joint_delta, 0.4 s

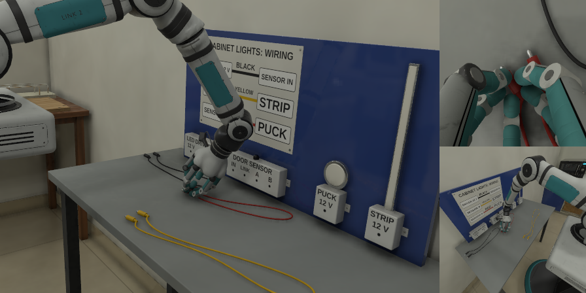R joints 9 63 82 -147 -58 -146, 595 32 820, -22 50 -84, 33 -77 -55, 16, tips 0 -15 147, 16 -5 147, 11 12 146, -11 13 146, -15 -5 147. Torso joints 752. Base. Camera -113 -912 1301, 62 73 -29, 77 -64 5

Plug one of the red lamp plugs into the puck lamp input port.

R502508493499499498484t500507497i490503496m494494496r506494496l508503495 B500500500
